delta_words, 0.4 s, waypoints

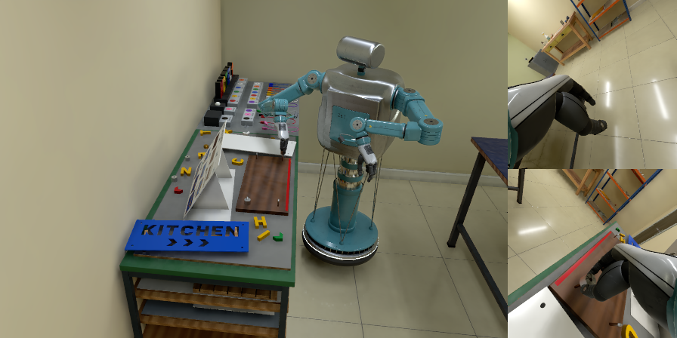R 164 911 1748, 0 100 0, 5 0 -100, 9, tips 15 30 124, 16 63 125, 6 45 63. L 497 883 1471, 0 100 0, -45 0 89, 24, tips 16 -19 125, 15 -74 126, 7 -43 74. Base. Camera 1820, 1 50 86, 100 -2 0

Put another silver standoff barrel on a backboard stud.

R down 9 away 1 tipaway 0 close 9t502515495i502485495m500500500 L open 1t500500500m500499499
